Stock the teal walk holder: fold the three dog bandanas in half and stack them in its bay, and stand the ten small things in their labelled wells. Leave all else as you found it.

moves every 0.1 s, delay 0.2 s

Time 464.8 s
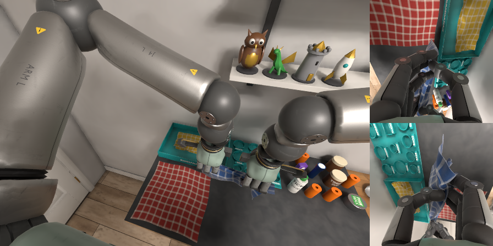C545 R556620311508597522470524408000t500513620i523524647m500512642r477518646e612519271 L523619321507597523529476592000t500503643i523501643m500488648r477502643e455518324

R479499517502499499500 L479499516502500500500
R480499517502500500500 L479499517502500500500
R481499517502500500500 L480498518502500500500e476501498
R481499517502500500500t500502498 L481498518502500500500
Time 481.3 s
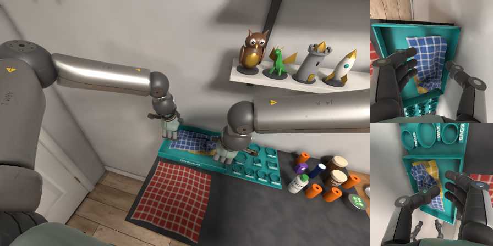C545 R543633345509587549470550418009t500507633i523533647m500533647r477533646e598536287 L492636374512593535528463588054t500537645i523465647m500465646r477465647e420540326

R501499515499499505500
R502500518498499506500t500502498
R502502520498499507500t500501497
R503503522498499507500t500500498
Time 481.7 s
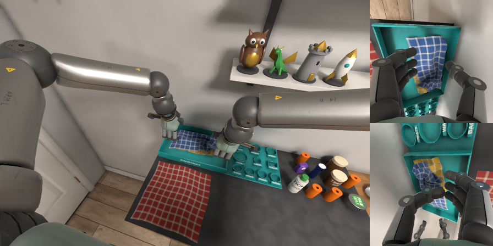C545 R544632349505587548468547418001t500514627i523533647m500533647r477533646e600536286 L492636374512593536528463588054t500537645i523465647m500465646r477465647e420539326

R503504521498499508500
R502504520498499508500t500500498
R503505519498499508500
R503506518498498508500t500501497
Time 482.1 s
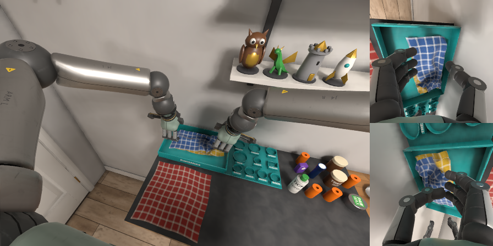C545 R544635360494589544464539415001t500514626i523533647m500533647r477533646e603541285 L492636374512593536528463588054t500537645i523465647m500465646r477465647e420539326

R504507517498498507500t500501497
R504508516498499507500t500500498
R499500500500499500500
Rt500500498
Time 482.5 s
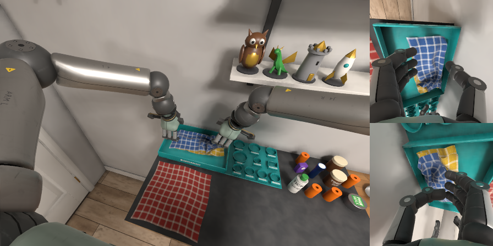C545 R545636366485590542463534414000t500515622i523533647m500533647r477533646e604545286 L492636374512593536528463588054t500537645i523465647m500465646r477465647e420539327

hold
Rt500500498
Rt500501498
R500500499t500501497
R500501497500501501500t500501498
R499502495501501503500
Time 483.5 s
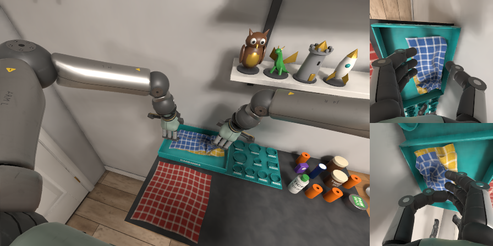C545 R544638364482589543461534414000t500516618i523533647m500533647r477533646e607547284 L492636374512593535528463588054t500537645i523465647m500465646r477465647e420539326

R502508500502501508500t500500498
R504508504502500508500
R506508507502499507500t500500498
R506508509502499507500t500500499
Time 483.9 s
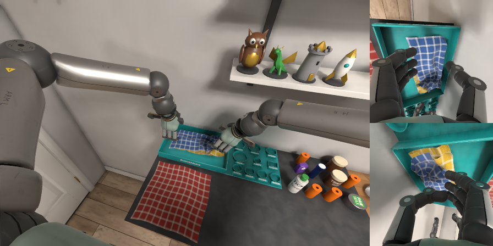C545 R544641363474585545457532416000t500516617i523533647m500533647r477533646e612552281 L492636374512593536528463588054t500537645i523465647m500465646r477465647e420539326

R506508510502500506500
R506507512501500505500t500500501
R505506514
R504506514t500500502
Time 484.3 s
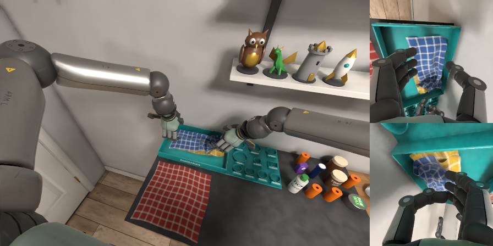C545 R546645368465581547454529416000t500517616i523533647m500533647r477533646e615558279 L492636374512593535528463588054t500537645i523465647m500465646r477465647e420539326

R504506513
R505504512t500500502
R504502509t500500501
R503501506t500500499
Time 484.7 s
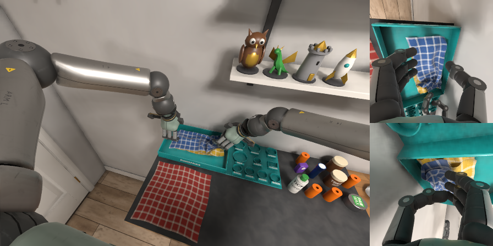C545 R548648374463580547454528416000t500517617i523533647m500533647r477533646e613561281 L492636374512593536528463588054t500537645i523465647m500465646r477465647e420539326

hold
hold
R500499499t500500498
Rt500500499
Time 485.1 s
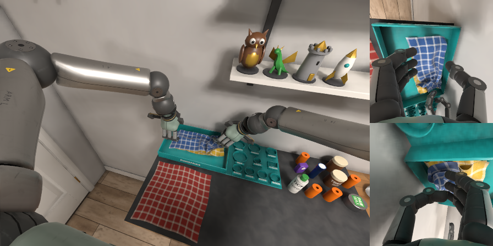C545 R549649377463580547454528416000t500517617i523533647m500533647r477533646e611562282 L492636374512593536528463588054t500537645i523465647m500465646r477465647e420539326

hold
R500500498t500500501
R500502498
R501502498t500500501
R501502499501500501500t500500502
R500502499
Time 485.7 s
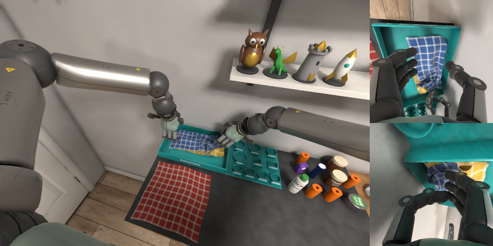C545 R549650377463580547454529416000t500517617i523533647m500533647r477533646e611562282 L492636374512593536528463588054t500537645i523465647m500465646r477465647e420539326

R500502498
R500501498t500500499
R500502498t500499499
R500502499
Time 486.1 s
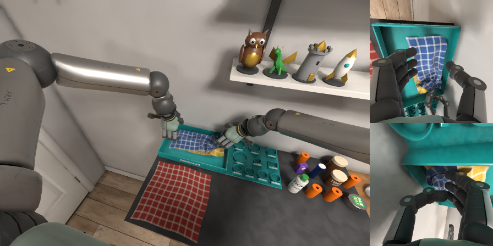C545 R549651377463579548454529416000t500517618i523533647m500533647r477533646e611564282 L492636374512593536528463588054t500537645i523465647m500465646r477465647e420539326

R500502499t500499498
R500502498t500500499
R501502498
R501502498
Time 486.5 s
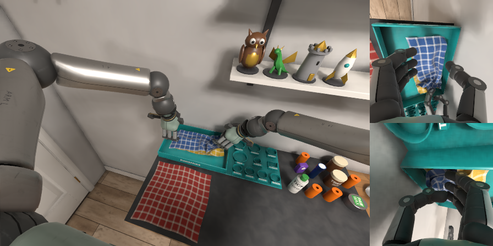C545 R549653377463579548454529416000t500516617i523533647m500533647r477533646e611564282 L492636374512593536528463588054t500537645i523465647m500465646r477465647e420539326

R500502498t500500501
hold
R500499499t500500502
hold
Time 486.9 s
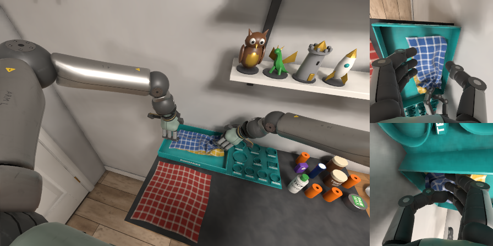C545 R549654377463579548454529416000t500516617i523533647m500533647r477533646e611565282 L492636374512593536528463588054t500537645i523465647m500465646r477465647e420539326

hold
Rt500500499
hold
hold
R499499499t500500498
Rt500500499
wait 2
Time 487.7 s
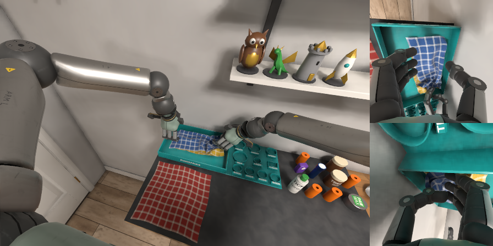C545 R549654377463579548454529416000t500516616i523533647m500533647r477533646e611565282 L492636374512593536528463588054t500537645i523465647m500465646r477465647e420539326

R500499497t500500501
R500499495
R500499495t500500502
R499499495t500500502
R499499495
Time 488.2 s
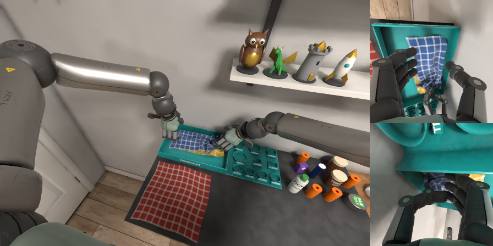C545 R549654376463579548454529416000t500517617i523533647m500533647r477533646e611565282 L492636374512593535528463588054t500537645i523465647m500465646r477465647e420539326

R499499496501500499500t500500499e498497502
R500499496
R499499495
R499499495t500500498
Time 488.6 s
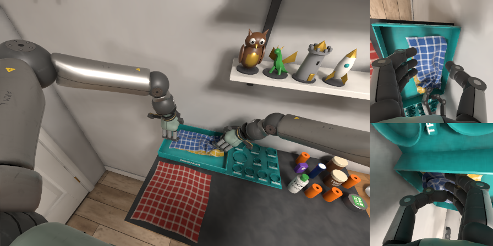C545 R548654375463579549454530416000t500516618i523533647m500533647r477533646e612564281 L492636374512593536528463588054t500537645i523465647m500465646r477465647e420539326

R500499496t500500499
R500499497
R500499498t500500501
hold
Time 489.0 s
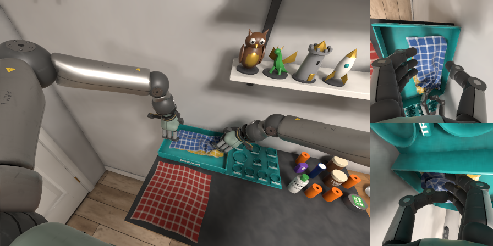C545 R548654374463579549454530416000t500517616i523533647m500533647r477533646e612564281 L492636374512593536528463588054t500537645i523465647m500465646r477465647e420539326

Rt500500501
Rt500500502
hold
R500500499
Rt500500499
R500500499t500499499
hold
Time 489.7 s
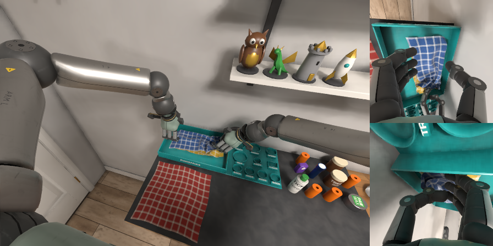C545 R548654373463579549454530416000t500517618i523533647m500533647r477533646e612564281 L492636374512593536528463588054t500537645i523465647m500465646r477465647e420539326

R500501499499500500500t500500498
hold
R500499499500500500500t500500499
hold
R501499499t500500501
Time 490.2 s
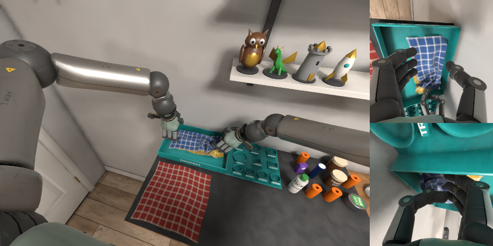C545 R548654374463580548454529416000t500517616i523532646m500533647r477533646e612564281 L492636374512593536528463588054t500537645i523465647m500465646r477465647e420539326

hold
Rt500500502
Rt500500502
hold
R500499499499500499500t500500499
R500499499499499497500
R499499500498499496500
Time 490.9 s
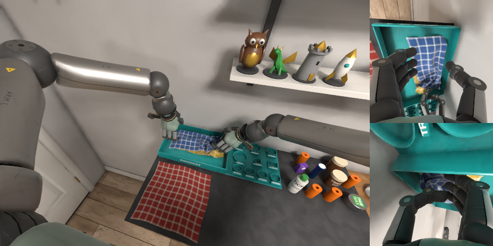C545 R548654374463580548454529416000t500516618i523532646m500533647r477533646e612564281 L492636374512593536528463588054t500537645i523465647m500465646r477465647e420539326

R498499500498499496500t500500498
R498500500498500497500t500500499
R499499500498500497500
R499499499498499496500t500500501
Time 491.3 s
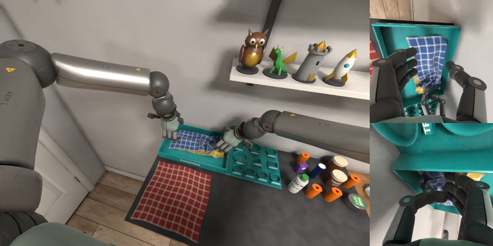C545 R548654374467583545456529415000t500516616i523532646m500533647r477533646e609562283 L492636374512593536528463588054t500537645i523465647m500465646r477465647e420539326

R499499500498499497500
R500499500499500498500t500500502
hold
Rt500500502
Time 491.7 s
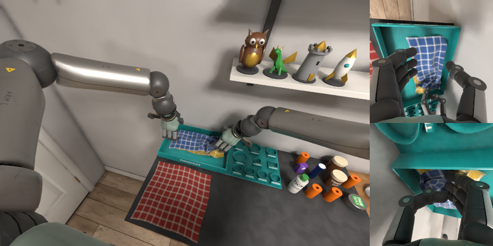C545 R547654374470586542458528414000t500517617i523532646m500533647r477533646e606561285 L492636374512593536528463588054t500537645i523465647m500465646r477465647e420539326

Rt500500501
Rt500500499
R500500498
Rt500499499
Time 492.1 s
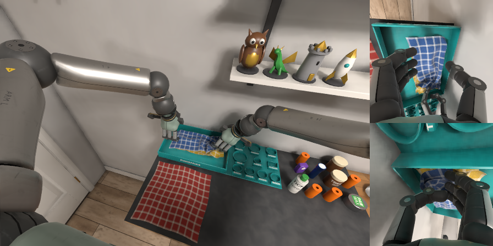C545 R547654374471586542458528414000t500516618i523532646m500533647r477533646e605561286 L492636374512593536528463588054t500537645i523465647m500465646r477465647e420539326

R500501499t500500498
Rt500500499
R500499498
hold
R501499499t500500501
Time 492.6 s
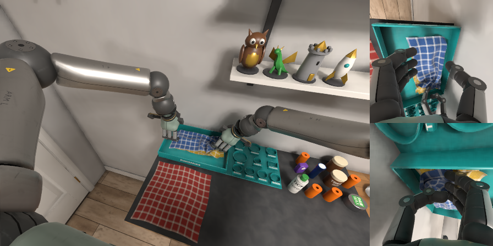C545 R547655374471586542458528414000t500516616i523532646m500533647r477533646e605561286 L492636374512593536528463588054t500537645i523465647m500465646r477465647e420539326

hold
Rt500500502
Rt500500502
hold
R500499497t500500499
R499499496
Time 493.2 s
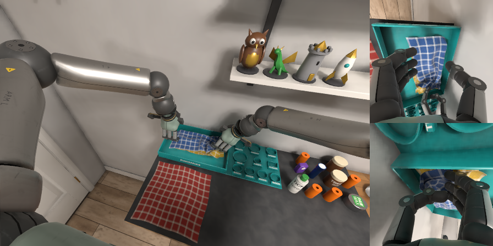C545 R547655374471586542458528414000t500517617i523532646m500533647r477533646e605561286 L492636374512593535528463588054t500537645i523465647m500465646r477465647e420539326

R499499495t500499499
R499499494t500499498
R499499494t500500499
R498499495
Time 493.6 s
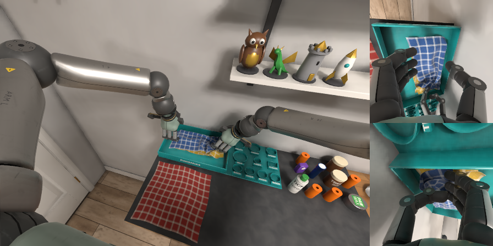C545 R547655373471586542458529414000t500517617i523532646m500533647r477533646e606561285 L492636374512593535528463588054t500537645i523465647m500465646r477465647e420539326

R499499495
R499499495t500500501
R499499495
R499499495t500500502
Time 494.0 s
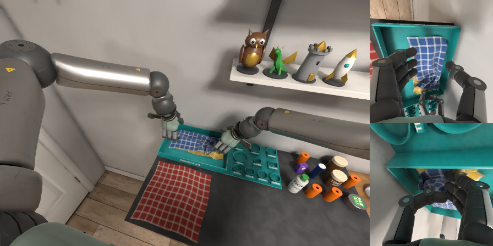C545 R547655371471586542458529414000t500517616i523532646m500533647r477533646e607561285 L492636374512593536528463588054t500537645i523465647m500465646r477465647e420539326

R499499495t500500502
R499499495
R499499496t500500499
hold
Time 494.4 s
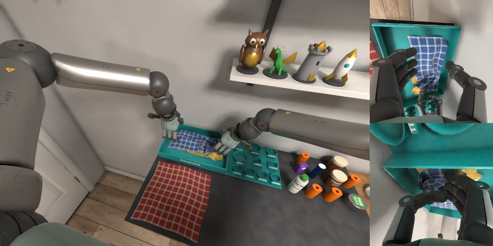C545 R546655370471586542458529414000t500516617i523532646m500533647r477533646e608560284 L492636374512593536528463588054t500537645i523465647m500465646r477465647e420539326

hold
Rt500500498
Rt500500499e500511500
Re502520498
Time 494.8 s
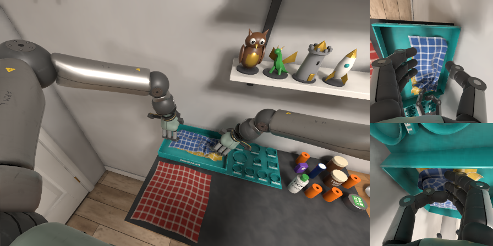C545 R546655369471586542458529414000t500517617i523532646m500533647r477533646e608560284 L492636374512593536528463588054t500537645i523465647m500465646r477465647e420539326

Rt500500501e503524495
Re502524495
Rt500500502e501523495
Re499524496
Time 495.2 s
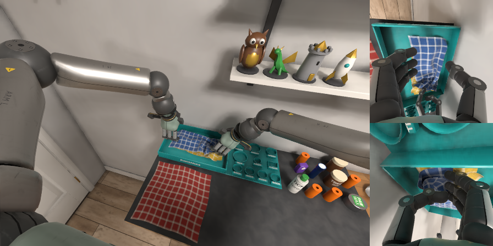C545 R546655369471586542458528414000t500517616i523532646m500533647r477533646e610567282 L492636374512593536528463588054t500537645i523465647m500465646r477465647e420540326

Rt500500502e498524495
Rt500500501e497523495
Rt500500499
R500499499t500499499
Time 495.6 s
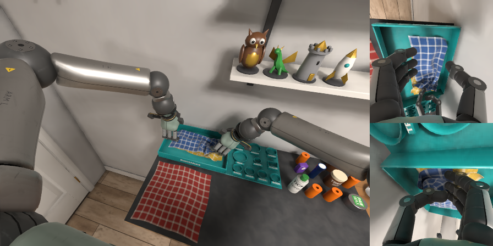C545 R546655369471586542459528414000t500517618i523532646m500533647r477533646e610577280 L492636374512593536528463588054t500537645i523465647m500465646r477465647e420539326

hold
Rt500500498
hold
Rt500500499
R500499499499499501500
R500499499498499501500t500500501
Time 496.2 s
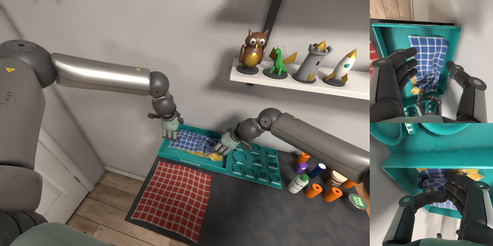C545 R546655369471586542459528414000t500516616i523532646m500533647r477533646e610580279 L492636374512593535528463588054t500537645i523465647m500465646r477465647e420539326

R500499498498499501500
R499500498497498501500t500500502
R499500498496498501500t500500502
R499500497495498502500
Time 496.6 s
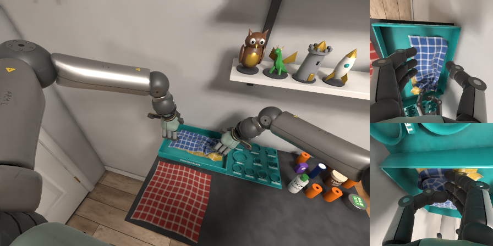C545 R546655369470587539459526412000t500517617i523532646m500533647r477533646e609580280 L492636374512593535528463588054t500537645i523465647m500465646r477465647e420539326

R500500497495498502500t500500499
R500501498495497501500
R499501498495497501500
R499500497495498502500t500500498
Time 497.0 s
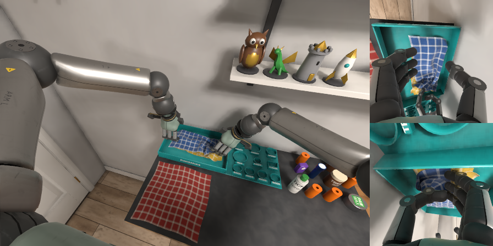C545 R545655368467589532462518409000t500516618i523532646m500533647r477533646e607579282 L492636374512593536528463588054t500537645i523465647m500465646r477465647e420539326

R499500497495498502500t500500499
R499501497495498501500
R498501498495497501500t500500501
R499500498495497501500
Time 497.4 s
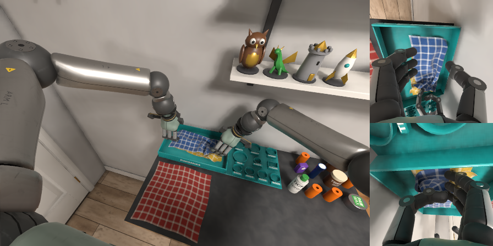C545 R545656367463590524465510407000t500517616i523532646m500533647r477533646e603577284 L492636374512593536528463588054t500537645i523465647m500465646r477465647e420539326

R499500497495498501500t500500502
R499501497495498501500
R499501497495497501500t500500502
R499501497495498501500t500500501
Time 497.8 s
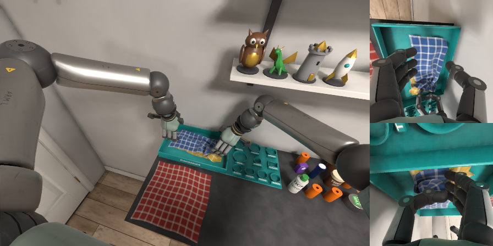C545 R544657367461591515468502405000t500517617i523532646m500533647r477533646e597576287 L492636374512593536528463588054t500537645i523465647m500465646r477465647e420539326

R499500497496498501500t500500499
R500500497497498501500t500499499
R500500498498499501500
R500499498498500500500t500500498
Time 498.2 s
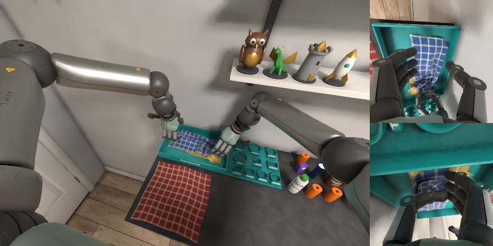C545 R543657366459591507472495404000t500517618i523532646m500533647r477533646e590574291 L492636374512593536528463588054t500537645i523465647m500465646r477465647e420539326

hold
R500499498500500500500t500500499
hold
Rt500500501
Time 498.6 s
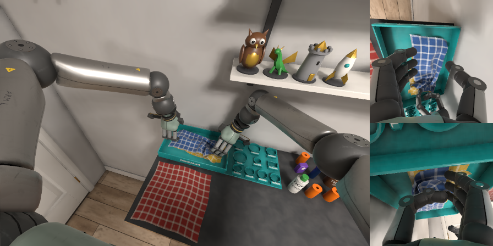C545 R543657366459591504473492404000t500516616i523532646m500533647r477533646e587573292 L492636374512593536528463588054t500537645i523465647m500465646r477465647e420539326

hold
Rt500500502
R500500496t500500502
hold
Rt500500499
hold
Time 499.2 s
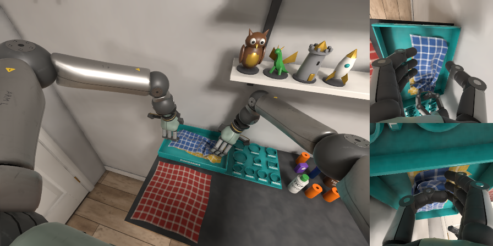C545 R543658366459591504473492404000t500516618i523532646m500533647r477533646e587573292 L492636374512593535528463588054t500537645i523465647m500465646r477465647e420539326

hold
Rt500500498
R501500498t500500499
hold
Rt500500501
hold
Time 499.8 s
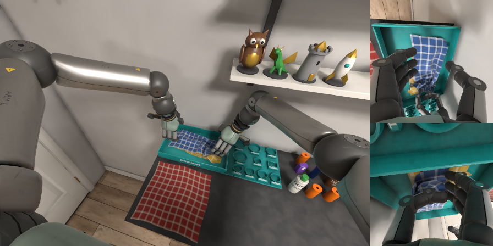C545 R543658366458591504473492404000t500517616i523532646m500533647r477533646e587573292 L492636374512593536528463588054t500537645i523465647m500465646r477465647e420539326

Rt500500501
Rt500500502
R501499498t500498504
Rt500489513
hold
Rt500490509
Rt500491506
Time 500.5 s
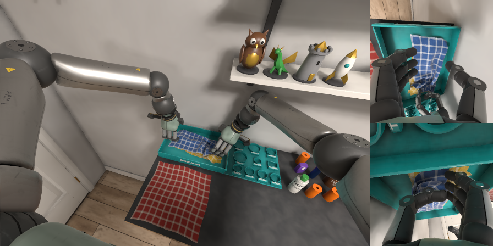C545 R543658366459591504473492404001t500514621i523532646m500533647r477533646e587573292 L492636374512593535528463588054t500537645i523465647m500465646r477465647e420539326

Rt500492504
Rt500494504
Rt500495504
Rt500494507
